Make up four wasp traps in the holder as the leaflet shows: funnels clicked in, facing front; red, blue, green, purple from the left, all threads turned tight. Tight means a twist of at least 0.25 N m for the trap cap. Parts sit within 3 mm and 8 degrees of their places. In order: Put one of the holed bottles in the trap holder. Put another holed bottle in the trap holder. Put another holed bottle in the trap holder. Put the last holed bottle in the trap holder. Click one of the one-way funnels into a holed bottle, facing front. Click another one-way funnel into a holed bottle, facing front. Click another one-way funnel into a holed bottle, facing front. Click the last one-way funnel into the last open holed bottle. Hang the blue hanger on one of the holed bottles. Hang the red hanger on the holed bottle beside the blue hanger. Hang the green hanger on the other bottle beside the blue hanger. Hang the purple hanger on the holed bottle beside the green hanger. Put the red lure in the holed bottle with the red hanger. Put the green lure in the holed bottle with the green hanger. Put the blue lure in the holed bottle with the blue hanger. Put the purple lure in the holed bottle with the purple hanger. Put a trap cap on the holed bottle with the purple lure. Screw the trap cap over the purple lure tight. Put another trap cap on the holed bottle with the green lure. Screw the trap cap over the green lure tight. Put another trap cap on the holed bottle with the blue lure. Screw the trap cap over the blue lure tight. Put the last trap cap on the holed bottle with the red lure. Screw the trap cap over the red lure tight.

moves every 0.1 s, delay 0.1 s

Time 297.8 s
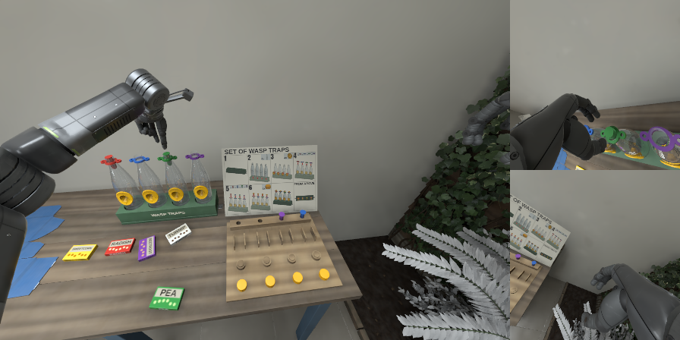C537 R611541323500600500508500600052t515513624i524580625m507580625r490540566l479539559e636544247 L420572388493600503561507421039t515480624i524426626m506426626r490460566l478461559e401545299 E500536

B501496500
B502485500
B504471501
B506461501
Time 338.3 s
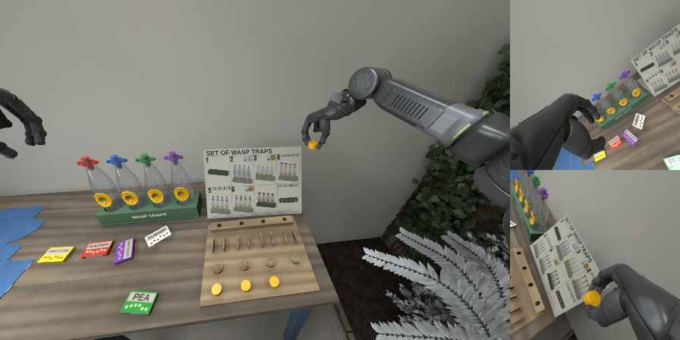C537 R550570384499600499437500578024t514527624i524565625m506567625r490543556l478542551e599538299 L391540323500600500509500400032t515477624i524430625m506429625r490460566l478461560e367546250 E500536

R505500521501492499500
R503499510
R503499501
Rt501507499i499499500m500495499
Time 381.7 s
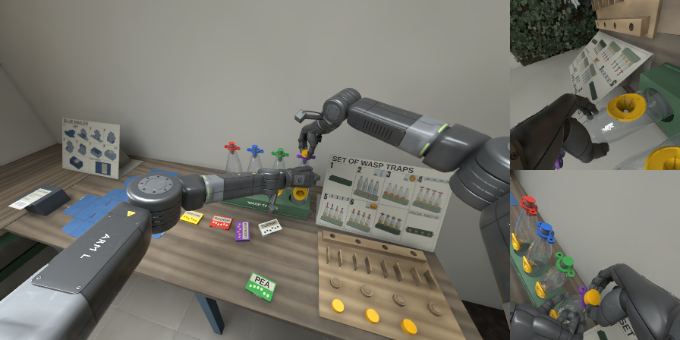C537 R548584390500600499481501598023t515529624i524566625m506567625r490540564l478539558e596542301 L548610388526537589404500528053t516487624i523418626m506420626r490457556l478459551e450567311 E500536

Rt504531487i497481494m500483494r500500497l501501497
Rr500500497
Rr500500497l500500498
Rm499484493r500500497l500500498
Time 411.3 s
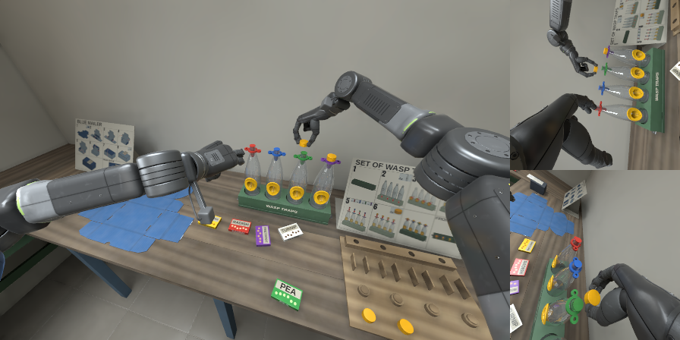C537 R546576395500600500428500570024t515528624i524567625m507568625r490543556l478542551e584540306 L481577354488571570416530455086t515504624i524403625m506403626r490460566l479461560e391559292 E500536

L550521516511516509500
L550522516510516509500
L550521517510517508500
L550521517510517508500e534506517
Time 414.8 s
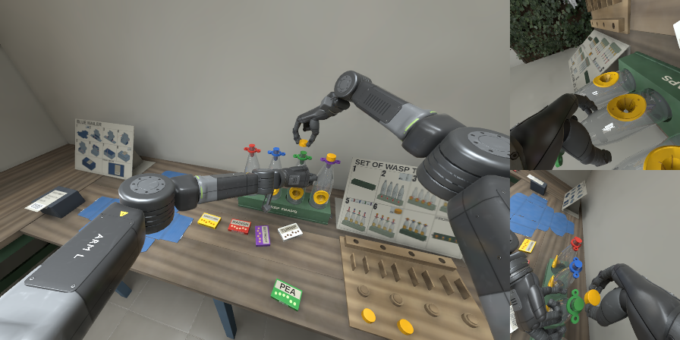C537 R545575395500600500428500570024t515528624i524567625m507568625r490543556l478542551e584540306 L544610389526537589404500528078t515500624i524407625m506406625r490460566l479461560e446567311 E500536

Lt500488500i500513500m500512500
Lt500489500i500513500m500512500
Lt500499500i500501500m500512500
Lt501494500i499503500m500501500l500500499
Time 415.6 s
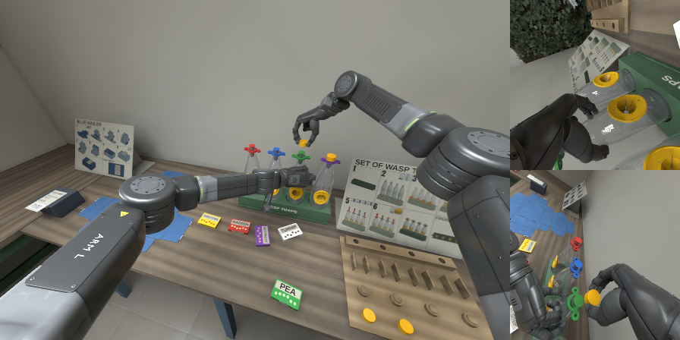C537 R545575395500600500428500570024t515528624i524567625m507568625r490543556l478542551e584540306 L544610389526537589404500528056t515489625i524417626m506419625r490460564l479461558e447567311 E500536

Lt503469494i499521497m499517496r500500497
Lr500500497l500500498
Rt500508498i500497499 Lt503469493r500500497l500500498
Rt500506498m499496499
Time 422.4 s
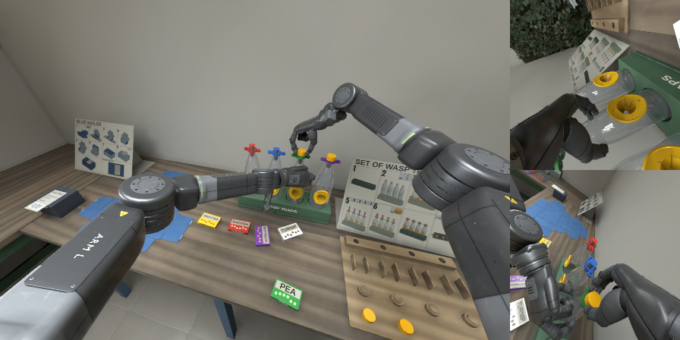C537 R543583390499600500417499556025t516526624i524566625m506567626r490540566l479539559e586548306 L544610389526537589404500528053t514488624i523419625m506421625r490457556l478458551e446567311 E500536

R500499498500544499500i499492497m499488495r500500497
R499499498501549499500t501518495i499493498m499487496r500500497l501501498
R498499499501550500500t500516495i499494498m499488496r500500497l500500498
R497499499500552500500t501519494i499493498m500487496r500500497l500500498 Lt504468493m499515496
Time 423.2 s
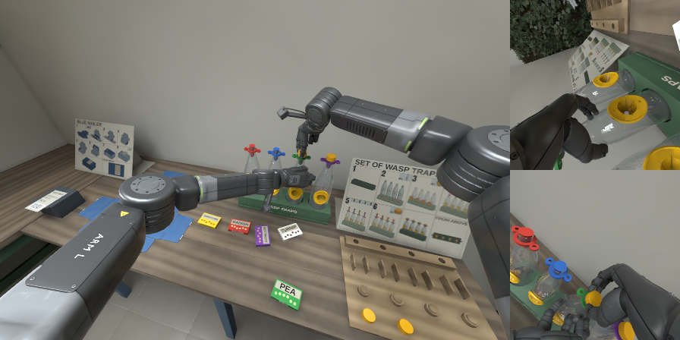C537 R543584391500600500518500598022t516528624i524563625m506567626r491540558l479540553e588538304 L544610389526537589404500528053t514488624i524419625m506421625r490457556l478458551e447567312 E500536

R499499499500561500500t501522493i499492498
R499499498500548500500t501511497i499496499m499494498
R498499498500528500500t500499500i500501500m499500500r500499501l500500501
R499499498500512500500i500502500m500501500
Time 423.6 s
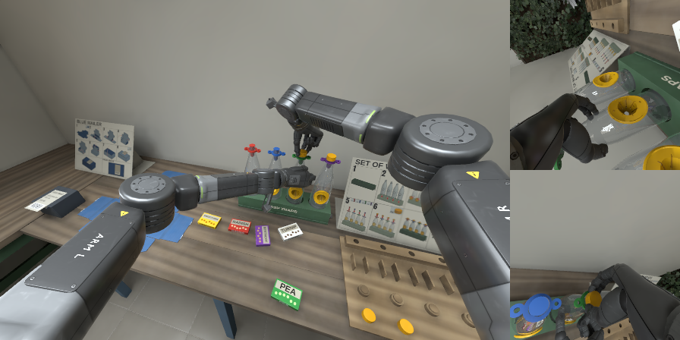C537 R544583391500600500581500559022t515528624i524563625m507567625r491541557l478541551e568537309 L544610389526537589404500528052t514488624i524419625m506421625r490457556l478458551e447567312 E500536

R500499498500505500500t500498500i500502500m500501500
R500499498500490500500t500498500i500502500m500502500e510496498
R500500498499468500500t500497500i500503500m500503500
R500499498499450500500t500495500i500508500m500505500r500500503l500500502
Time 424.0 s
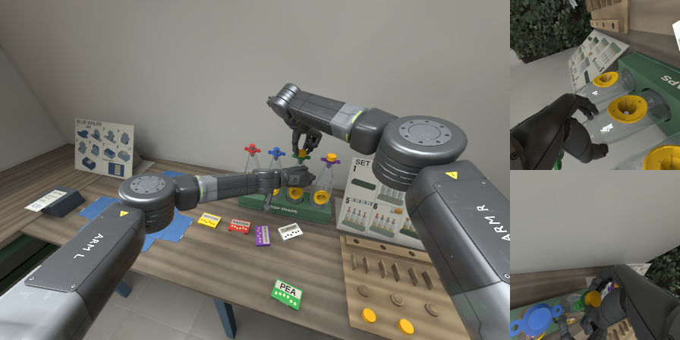C537 R543583391500600500585500553027t515525624i524565625m506569626r491540558l478541552e565537310 L544610389526537589404500528052t514488624i524419625m506421625r490457556l478458551e447567311 E500536

R501499498500442501500r500500504e559501485
R500498498501439501500r500499503l501498503
R499498498501440501500r500500502l501498503
R498498499500442501500r499500502l500500503
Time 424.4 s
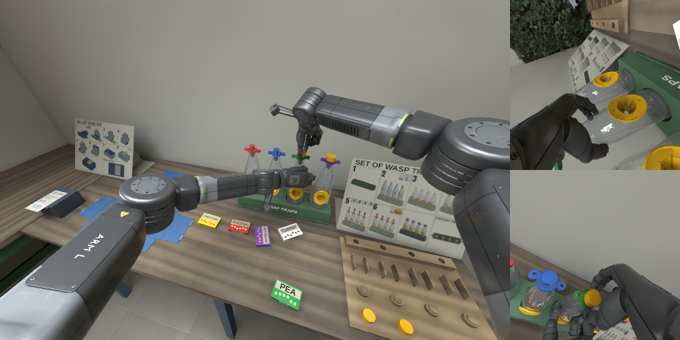C537 R543584391500600499531501595038t515521624i524573625m506574626r491540562l478540555e585537305 L544610389526537589404500528053t515488625i523419625m506421625r490457556l478458551e447568312 E500536

R498497500500445501500l500500503
R499497500501447501500t500501500m500498499r500501503l500500503e507518500
R500498500501449501500t500506500i500494500m500492499r500501503
R500498499501449500500t500511501i500489501m500488500
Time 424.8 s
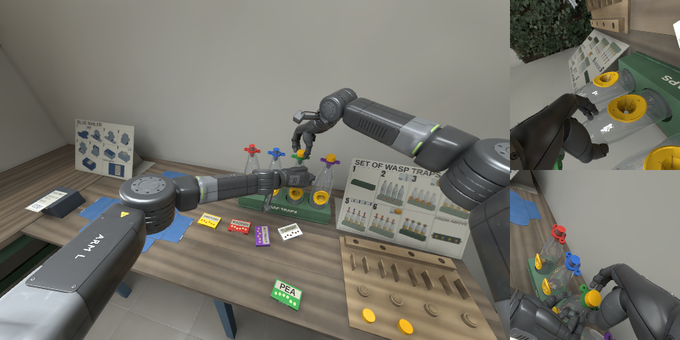C537 R543584391500600499460501592038t515521624i524573625m506573626r490540564l479539559e594544303 L544610389526537589404500528053t515488625i523419625m506421625r490457556l478458551e447568312 E500536

R498499499501455500500t500510500i500489500
R498499499501473500500t500498500i500495500m500501500
R498500498501496500500t500508498i499497499m500496498r500500499
R500500498500521500500t501519495i498494498m500492497r500500497l500500498
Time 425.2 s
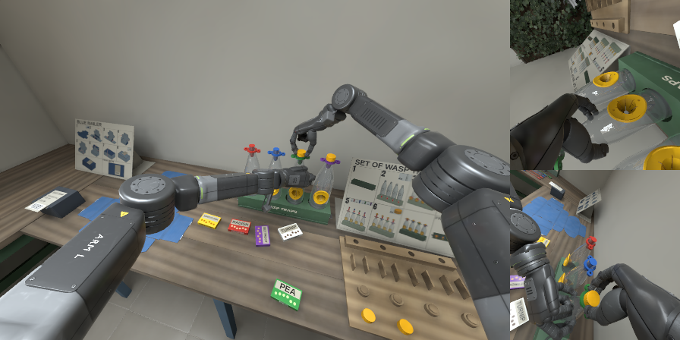C537 R543583391500600500418500557025t515525625i524565626m506566626r490540566l479539560e586548306 L544610389526537589404500528053t515488625i523419625m506421625r490457556l478458551e446567311 E500536

R501500498500539500500t502524493i498491497m499489496l501500497e524488488
R500499498500548500500t502520494i499492497m499490496r500500497
R498499498500550500500t503519494r500500497l501501497
R497499499500551500500t503521493i499490497m500489496r500500497
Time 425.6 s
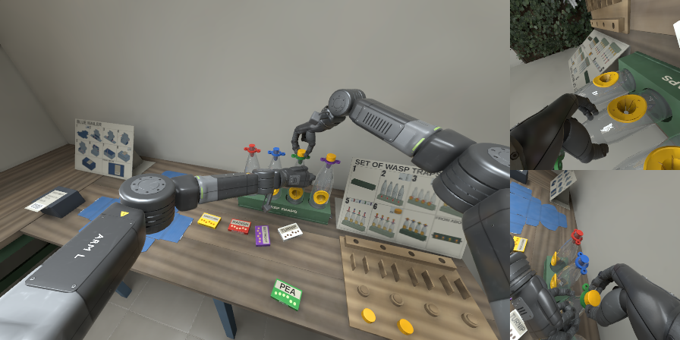C537 R543584391500600500447500585023t514527624i524565625m506566625r490540563l479539557e593544303 L544610389526537589404500528053t515488625i523419625m506421625r490457556l478458551e446567312 E500536

R497499500500553500500t503524492i498489497m500488495r500500497l500500498
R498499499500556500500t504525492m500487495r500500497l500500498
R499499499500558500500t504525491i498488496l500500498e461484512
R499499499500560499500r500501497l500501498
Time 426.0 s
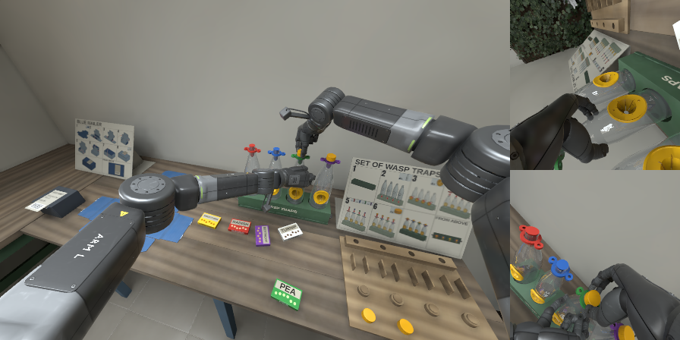C537 R543584391500600500512500599022t514528624i524564625m506565625r490540560l479540554e589537303 L544610389526537589404500528053t515488625i523419625m506421625r490457556l478458551e447567312 E500536

R499499499500561499500
R498499498500555500500
R498499497500535500500r499501499l500501498
hold
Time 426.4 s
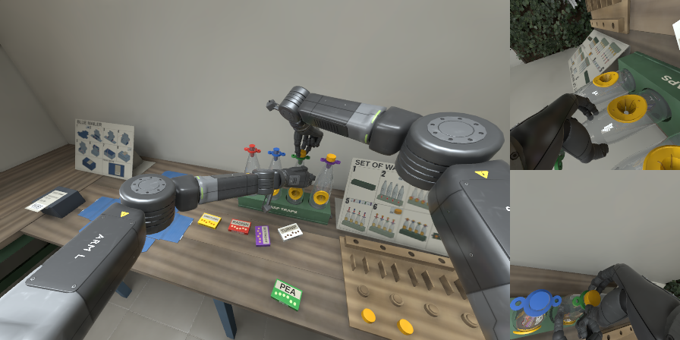C537 R544584391500600501577500564022t515528624i524564625m507565625r490541557l479541552e570536309 L544610389526537589404500528053t515488625i523419625m506421625r490457556l478458551e447567311 E500536

hold
Rr500502499
hold
hold
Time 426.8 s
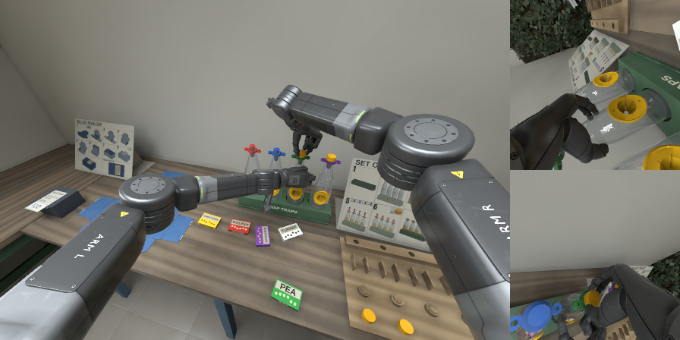C537 R543584391500600500584499554022t515528624i524564625m507565625r490542556l478542551e565537310 L544610389526537589404500528053t515488625i523419625m506421625r490457556l478458551e447567311 E500536

R498499499499502500500t503517495i498492498m499491497
R499498498499504501500t501504499i500498499m500498499r500499500
R499498498500505501500t500499500i500501500m500501500
R499499498500501501500t500499500i500501500m500501500
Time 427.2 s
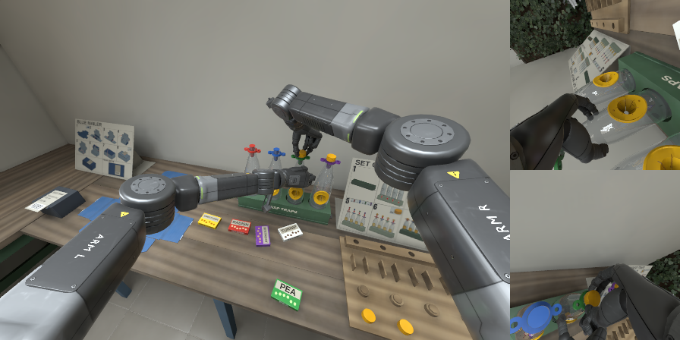C537 R543584391500600500586500552023t515527624i524565625m506566625r490543556l478542550e564537310 L544610389526537589404500528053t515488625i523419625m506421625r490457556l478458551e447567311 E500536

R499499499500482500500t500499500i500502500m500502500e519494496
R500499499500461500500t500498500i500503500m500502500
R501499498500445500500t500494500i500507500m500507500r500499502l500499501
R501499498500440500500t500493500m500506500r500499504l500499503
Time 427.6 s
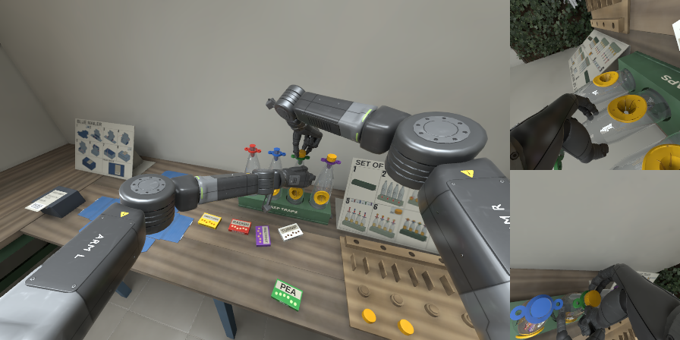C537 R543584391500600499573500568028t515524624i525567625m506568625r490542556l478542550e571535308 L544610389526537589404500528053t515488625i523419625m506421625r490457556l478458551e447567311 E500536

R500498498500439500500t500496500i499504500m500504500r500497505l501498506e549510485
R499498499500441501500t501499500r500499506l500499504
R499498499500444501500
R499498499501446501500t500501500r500501503l500500502
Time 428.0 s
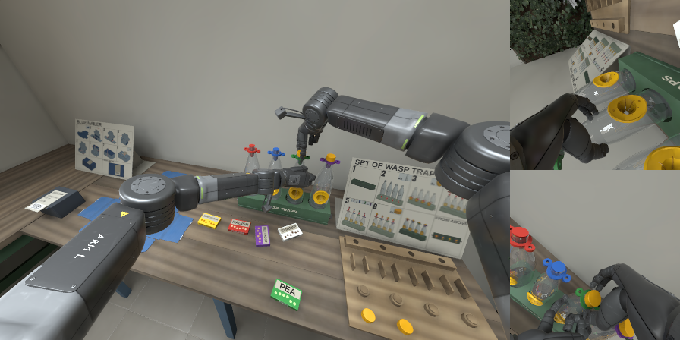C537 R543584390501600498505501600040t515519624i524573625m506574625r490540561l478540556e589538303 L544610389526537589404500528053t515488625i523419625m506421625r490457556l478458551e446567312 E500536

R500499499501448501500t500504500i500497500m500496500r500500503l501499504e504520502
R500499500501449501500t500510500i500492500m500491500
R499498500501450500500t500512500i500489500m500488500
R498499499501462500500t500505499i500498500m500498499
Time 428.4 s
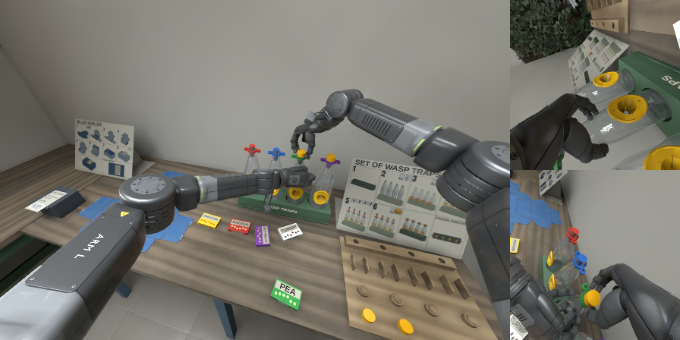C537 R543584391500600499441501580032t515523624i524570625m506570626r490540566l479539559e592545303 L544610389526537589404500528053t515488625i523419625m506421625r490457556l478458551e446567312 E500536

R498499498501481500500t501511497i499497499m500497498r500500498l500501498
R499499498500507500500t501521493i499493497m500493496r500500497l501500497
R499499498500530500500t501523492i499490496m499489495r500500497l501500497
R500499498500544499500t501523492i499488496m499487495r500500497l501501498e522484487 Lt501468493m500514496
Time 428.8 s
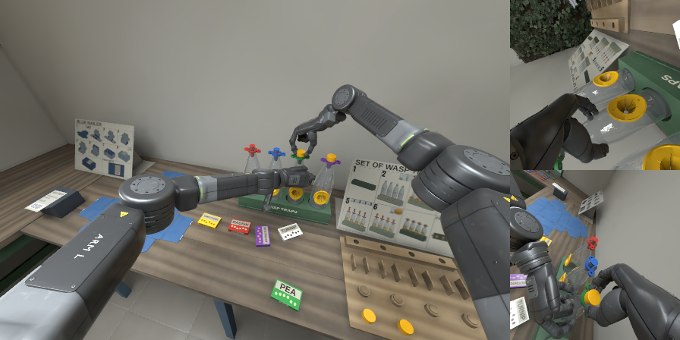C537 R543584391500600500420500560024t516528624i523566625m506567625r490540564l479539558e588548306 L544610389526537589404500528053t515488625i523419625m506422625r490457556l478458551e447567311 E500536

R499498498501550500500t503523492r500500497l501500498
R498498498500551500500i498489497r500500497l500500498
R497498499500552500500r500500497l500500498
R497499500500553500500
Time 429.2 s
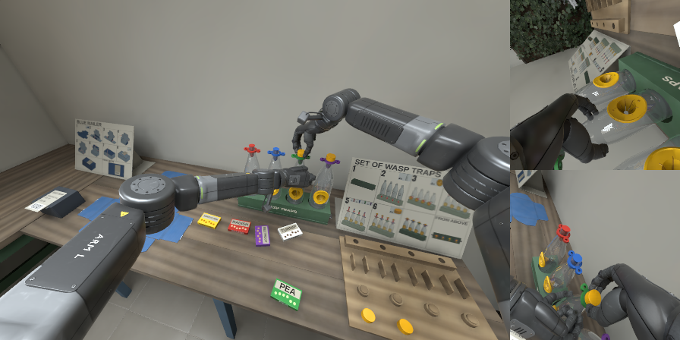C537 R543584390500600499468501595022t514529624i524565624m506567625r490540561l479540555e594541302 L544610389526537589404500528053t514488624i523419625m506421625r490457556l478458551e446567312 E500536

R498499500500556500500r500501497l500501498e466481510
R499499499500559500500
R500498498500561499500
R499498498500561499500t504523492r499501499l500501499
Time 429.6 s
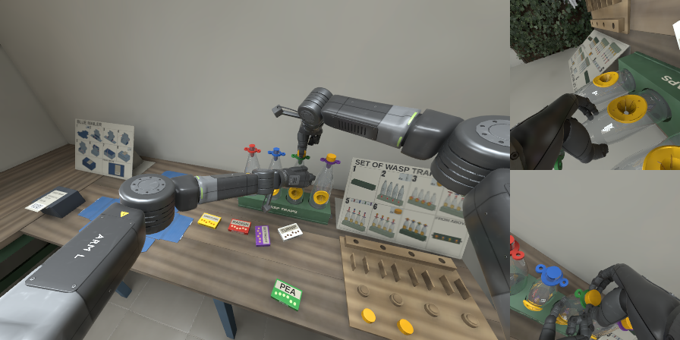C537 R543584391499600499538501593022t514529624i524565625m506567625r490541557l479541552e583534305 L544610389526537589404500528052t514488624i523419625m506421625r490457556l478458551e447567312 E500536

R498499498500547499500
R498499497500526500500
R499499497r500502499l500501499
hold
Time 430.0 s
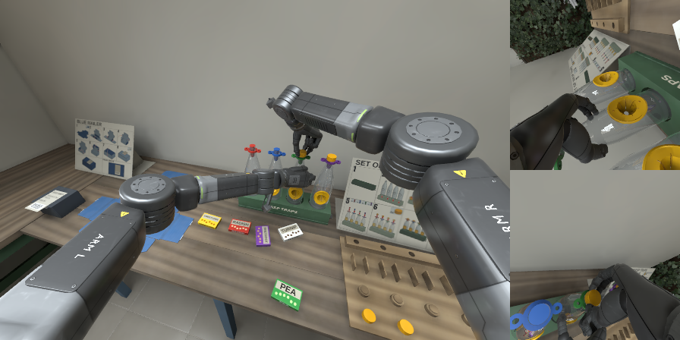C537 R544584391500600500584500554022t514529624i524565625m505567625r490541557l478541552e566536309 L544610389526537589404500528052t513488624i523420625m506421625r490457556l478458551e447567311 E500536

Lt504468493
hold
Rt503522492m500488496
Rt501511497i499495499m500494498
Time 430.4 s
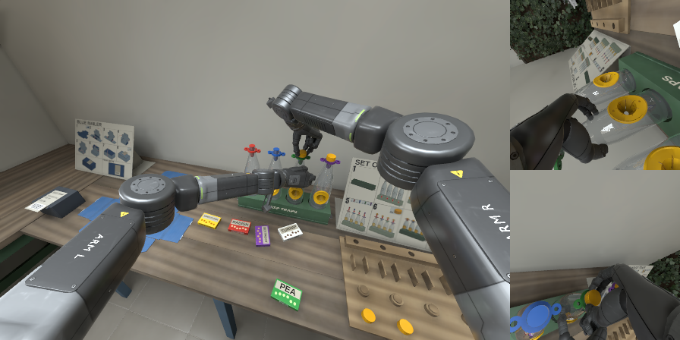C537 R543584391500600500585500553022t515529624i524565625m505566625r490543556l478542551e565536310 L544610389526537589404500528052t514488624i523419625m506421625r490457556l478458551e447567312 E500536

Rt500499500i500501500m500501500
R500498498499499500500
Rt500499500i500502500m500502500
R500499499500487500500t500499500i500502500m500502500e513495497
